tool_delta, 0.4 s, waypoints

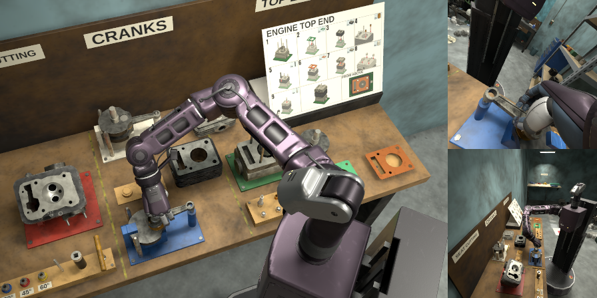R -104 1086 520, 14 99 6, 28 2 -96, 15, tips 12 26 104, 19 52 105, 5 55 104, -9 36 47, -18 35 42. Base. Camera 1210, 3 83 56, 100 -4 0

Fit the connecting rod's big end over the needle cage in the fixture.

R504499501500500500485t504519494i498488496m500493498r500500500l500500500
